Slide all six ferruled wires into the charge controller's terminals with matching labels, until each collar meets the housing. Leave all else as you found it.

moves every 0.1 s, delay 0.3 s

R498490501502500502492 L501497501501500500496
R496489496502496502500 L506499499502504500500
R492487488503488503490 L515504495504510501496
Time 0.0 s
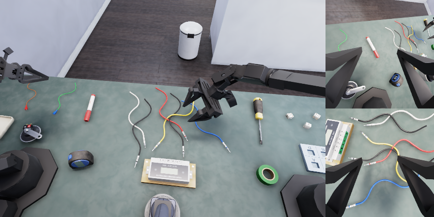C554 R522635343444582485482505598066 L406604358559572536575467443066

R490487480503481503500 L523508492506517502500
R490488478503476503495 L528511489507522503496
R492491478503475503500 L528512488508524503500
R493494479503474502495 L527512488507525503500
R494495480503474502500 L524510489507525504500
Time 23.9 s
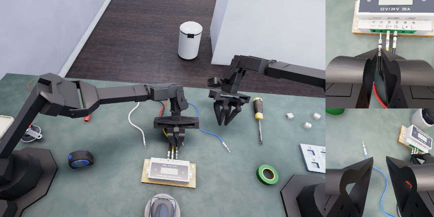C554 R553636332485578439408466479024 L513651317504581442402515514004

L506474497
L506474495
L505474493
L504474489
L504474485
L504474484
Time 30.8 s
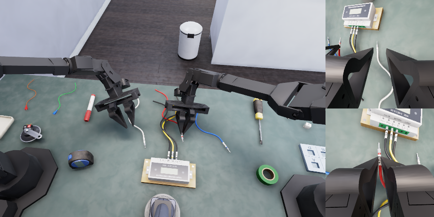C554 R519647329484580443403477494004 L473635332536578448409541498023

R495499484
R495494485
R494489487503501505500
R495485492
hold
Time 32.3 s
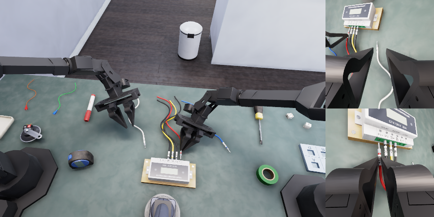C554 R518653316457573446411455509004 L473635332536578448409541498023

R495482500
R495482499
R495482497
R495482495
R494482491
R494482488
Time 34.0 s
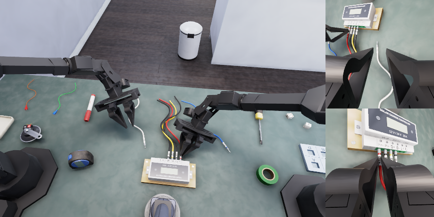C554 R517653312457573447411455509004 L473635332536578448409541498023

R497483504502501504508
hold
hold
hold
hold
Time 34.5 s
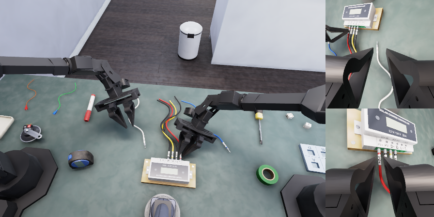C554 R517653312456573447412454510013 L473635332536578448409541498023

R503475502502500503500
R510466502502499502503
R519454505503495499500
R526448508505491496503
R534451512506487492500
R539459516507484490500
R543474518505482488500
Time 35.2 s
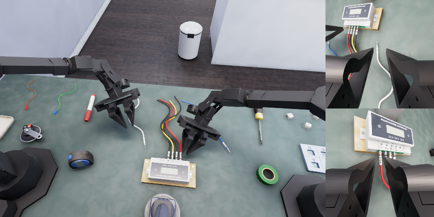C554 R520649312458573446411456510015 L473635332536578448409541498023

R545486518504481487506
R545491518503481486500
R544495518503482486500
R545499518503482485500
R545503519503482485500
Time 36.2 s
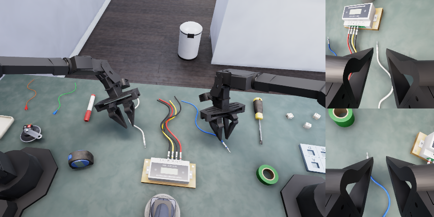C554 R554642322515582445407492463024 L473635332536578448409541498023

R502518500
hold
R500505500
hold
hold
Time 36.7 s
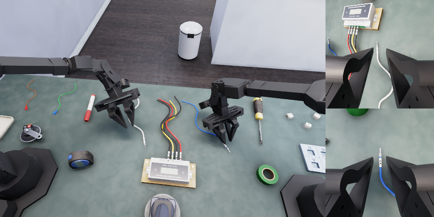C554 R560651324527581448411500454024 L473635332536578448409541498023

R500502500500502500494
R500504500500504500489
R500506501500505500500
R500507501500505500500
hold
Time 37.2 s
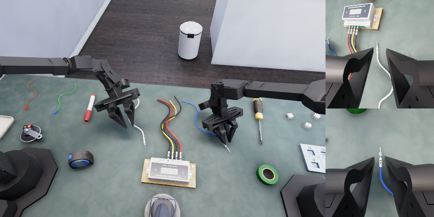C554 R560653324527581448411500455015 L473635332536578448409541498023

hold
hold
hold
R501504500501500500500
R501508501501499500500
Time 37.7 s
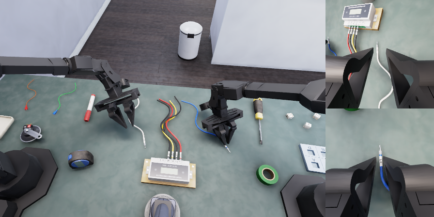C554 R560655324525581446409500458013 L473635332536578448409541498023

R501509501
R501506501
hold
R500503500500499501487
hold
R499503500
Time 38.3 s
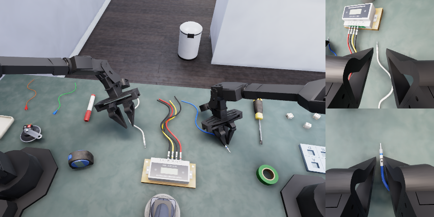C554 R560657325525581447409501458013 L473635332536578448409541498023

hold
R497503499500500501500
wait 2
R495486502502501502500
R491471504503502503500
R481464503502505503500
R466463504502507503500
R449468504502511504500
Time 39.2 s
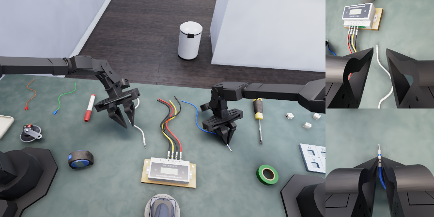C554 R561657325526581447409501458005 L473635332536578448409541498023

R435475505502514505500
R427485505502517506500
R424492505502519506500
R423494503502520506500
R422495502501520506500
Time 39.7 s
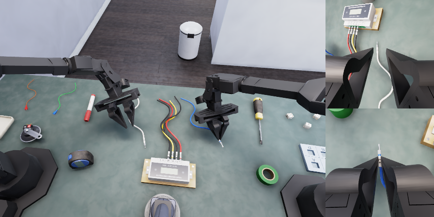C554 R549648326518581445405500469005 L473635332536578448409541498023

R422496500501519506500
R424498499501517506500
R435504496501513506500
R449508494502510505500
R467504489502506505500
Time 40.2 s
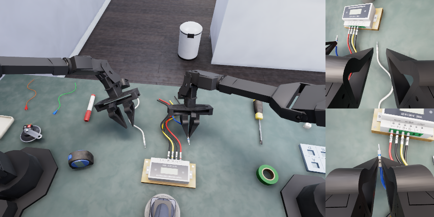C554 R524647327501583444400496493005 L473635332536578448409541498023

R481496486503503506500
R489490485
R494487487
R494479491
hold
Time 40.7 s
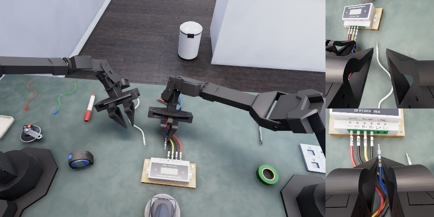C554 R504651324489583445401492509005 L473635332536578448409541498023

hold
hold
R495476499
R494475497
R494475494
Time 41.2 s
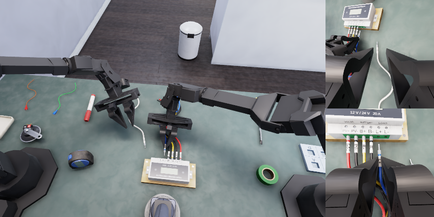C554 R504654320489583445401493509005 L473635332536578448409541498023

R493475494
R494476496
hold
hold
hold
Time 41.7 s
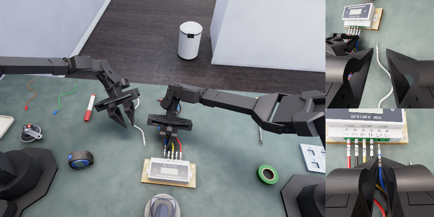C554 R504653318489583445401493508005 L473635332536578448409541498023

R494477498
R494477496
R493477494
R493477493
R493477490
R493477487
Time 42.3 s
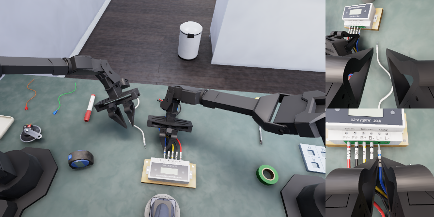C554 R504653317489583445401492509005 L473635332536578448409541498023

R492477486
R492477488502499504500
R492477489
R492477492
R494477498501500505500
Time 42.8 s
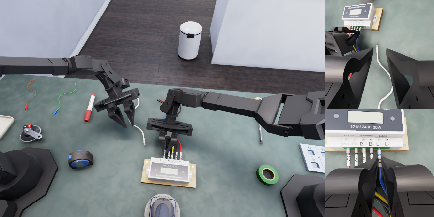C554 R503653314488583446401492509005 L473635332536578448409541498023

R495477502501501505500
R496477503
hold
hold
R496477503502501504510
R496478503502501504508
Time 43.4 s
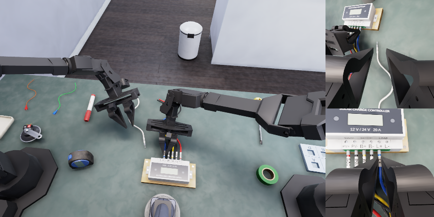C554 R503653313489583446401493509005 L473635332536578448409541498023

hold
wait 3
R496465504503500505500 L501488501
R497452505503500506503 L502488501502500498500
R505439506503500510500 L511492498500499501500
R515433508504500514505 L522497495499498506500
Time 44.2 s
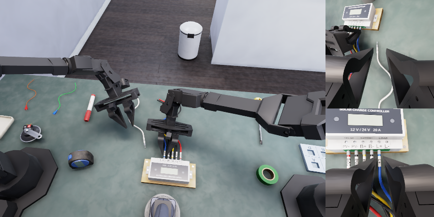C554 R503653314488583445401493510013 L473635332536578448409541498023

R535440510505501519500 L532503493497497512500
R552453511505501522504 L534513492496497517500
R564466512505502524500 L527522494495497520500
R570475512505502524500 L517530496496497520500
R569481511505503522500 L510534499497497516500
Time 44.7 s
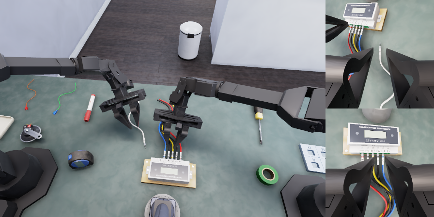C554 R508641315483582446402485509020 L477635331533579448407535495023

R565484510504503519500 L506533500498498511500
R555486507503502514500 L504526500499499506500
R545487505 L503518500
R529488503
hold
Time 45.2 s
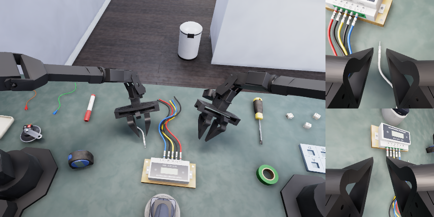C554 R536636319459575448410457508024 L483648329514581444401509489023

R506489501502500503500 L503500500
R502489500
hold
L502499500500500499495
L502504502
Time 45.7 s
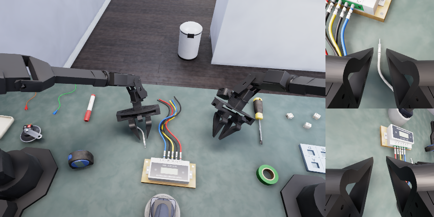C554 R545636320456574449412454509024 L483652329513582444401508488023

L502509503500499499500
L503512504
L503512504
hold
hold
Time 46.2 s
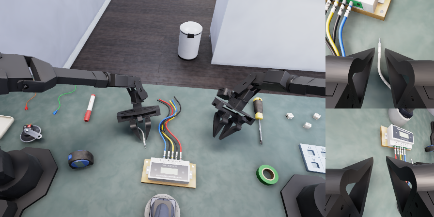C554 R545636320456573449412453509024 L483653329513582444401507489018

hold
L502501501500500499496
hold
L502501501500500499484
hold
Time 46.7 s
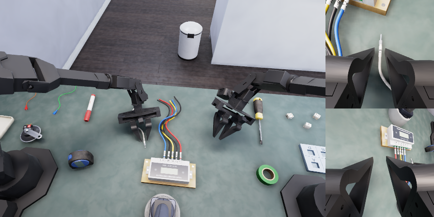C554 R545636320456573449412453509024 L483656329513582444401508488018

L503502501
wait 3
L505481502502500496500
L508462503503502492500
L513448502503506486500
L520441502504509479500
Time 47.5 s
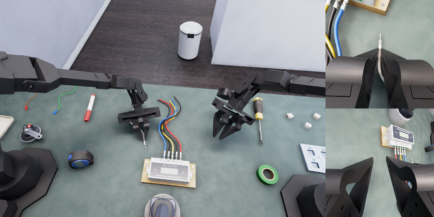C554 R545636320456573449412453509024 L483656329513581443401508488004

L528454500503512476500
L534473499502513477500
L539484497502513477500
L540494494501513477500
L536507491501512479500
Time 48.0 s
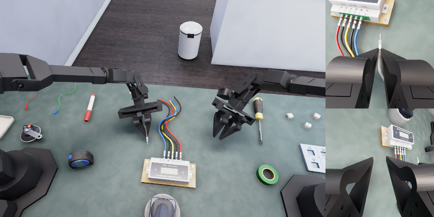C554 R545636320456573449412453509024 L486647329519580442402520496004

L530514488501511480500
L521508486502507484500
L514498486502504488500
L506493486502501493500
L502491487
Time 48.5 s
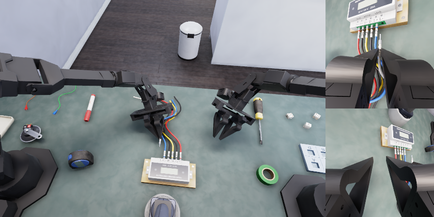C554 R545636320456573448412453509024 L498647327530573439412546513004

L502488491
L503484495
hold
hold
L504480497
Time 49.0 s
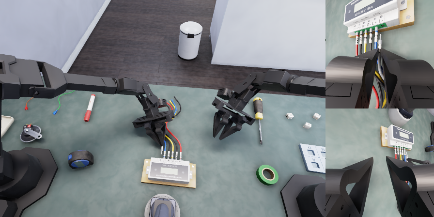C554 R545636320456573448412453509024 L500651322533572438416552516004

L503480495
L502480493
L501480492
hold
hold
hold
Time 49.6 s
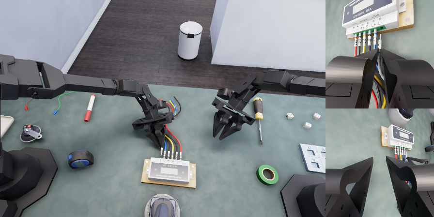C554 R545636320456573448412453509024 L500652320532572438416552516004

hold
L504480499
L504479497
L504479496
L504480494
L504480490
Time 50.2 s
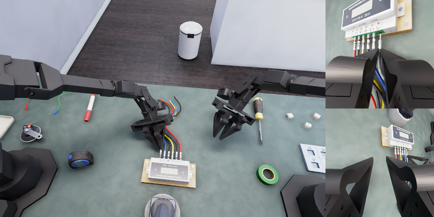C554 R545636320456573448412453509024 L499652318532572438416552516004

L503480487
L504480486501501495500
L504480487
hold
L505480492
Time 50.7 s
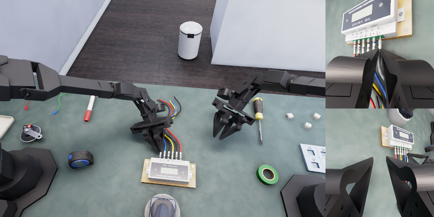C554 R545636320456573448412453509024 L499651316533572439416552516004

L504480499501500495500
L504480503501499495500
L503480504
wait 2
L504480504502499496510
L504480504502499496508
hold
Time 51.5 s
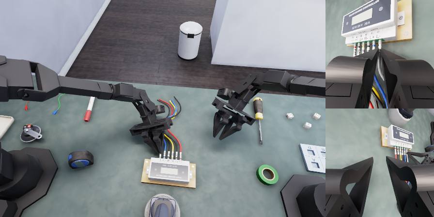C554 R545636320456573448412453509024 L499651314533571438416552515004

L504480503502499495500
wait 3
L496472504
L488461506502500496507
L479446509
L471437511502499496509
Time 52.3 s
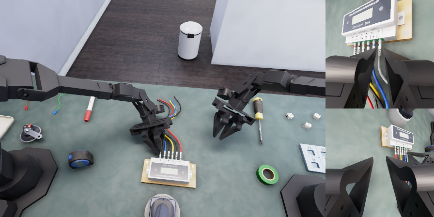C554 R545636320456573448412453509024 L499651315534571438416552515012

L463438515503499495500
L457445519504499495500
L457460520
L461473519
L473482513
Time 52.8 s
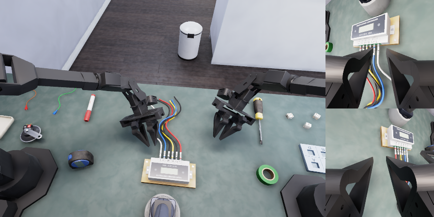C554 R545636320456573448412453509024 L490639317534571439416553515024

hold
hold
hold
hold
hold
